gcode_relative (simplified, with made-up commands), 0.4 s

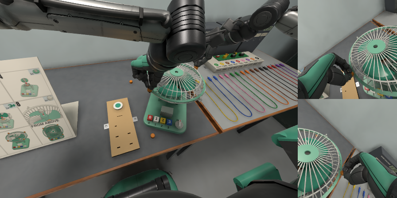R 472 -363 199, 1 0 -100, 99 15 1, 0, tips 16 43 122, 23 53 124, 6 56 124, -10 40 65, -21 39 59. L 397 -122 199, 0 0 -100, -99 -15 0, 0, tips 15 -40 124, 23 -54 125, 6 -54 124, -10 -40 65, -21 -39 59. Base. Camera 153 -25 446, 59 -23 -77, -30 -95 5

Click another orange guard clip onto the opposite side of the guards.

T1 G91 G1 X-0.8 Y-2.5 Z-13.8 A0.0 B0.0 C0.0 S5.6
T1 M100 (thumb) -0.2 -7.1 2.3
T1 M100 (index) 1.1 5.6 2.2
T1 M100 (middle) 0.0 1.2 1.6
T1 M100 (ring) 0.1 1.0 0.6
T2 G91 G1 X1.2 Y2.4 Z-13.1 A0.0 B0.0 C0.0 S5.3
T2 M100 (index) 0.5 -2.1 0.1
T2 M100 (middle) -0.2 -0.6 0.9
